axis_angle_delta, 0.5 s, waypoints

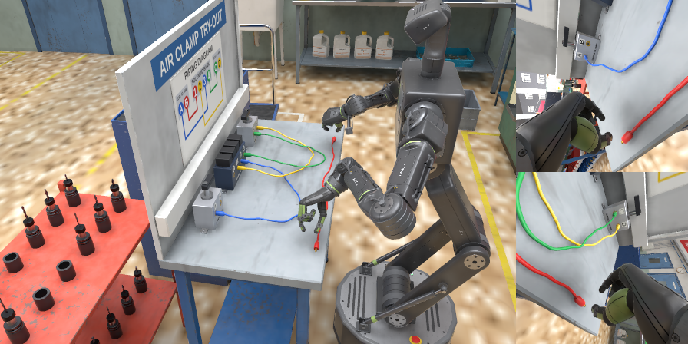R 337 -321 64, -3 -57 -82, 100 -6 0, 13, tips 15 27 124, 15 67 125, 6 43 74, -10 41 66, -21 39 59. L 345 344 64, 1 57 -82, -100 2 0, 14, tips 15 -27 124, 15 -67 125, 7 -44 75, -10 -40 66, -21 -39 59. Base. Camera 222 1417 996, 21 -81 -55, -97 -23 -4

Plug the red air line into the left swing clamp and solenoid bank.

right position: -0.8 -0.3 -4.0; rotation: -0.02 -0.03 1.00 3.9; gripper: 1.3; thumb: 0.0 0.0 0.0; index: 0.0 -0.1 0.0; middle: 0.0 0.0 -0.1; ring: 0.0 0.0 -0.1; little: -0.1 0.0 -0.1
left position: -2.2 0.6 -3.9; rotation: -0.01 0.06 1.00 0.8; gripper: 1.4; thumb: 0.0 0.0 0.0; index: 0.0 0.0 0.0; middle: 0.0 0.0 0.0; ring: 0.0 0.0 0.0; little: 0.0 0.0 0.0
base: 0.0 0.0 0.0
